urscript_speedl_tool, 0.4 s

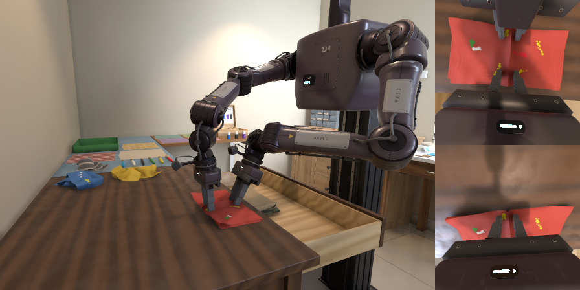R -27 315 715, 8 100 3, -39 0 92, 24. L 57 312 752, -40 90 -17, -39 0 92, 25. Base. Camera 451, 0 17 99, 100 0 0

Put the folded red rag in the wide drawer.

speedl(in_tool([0.000, 0.000, -0.001, 0.00, 0.00, 0.00]), a=5) # right
rq_move(199) # right
speedl(in_tool([0.000, 0.000, 0.000, 0.00, 0.01, 0.00]), a=5) # left
rq_move(229) # left
set_base([0.000, 0.000, 0.000])
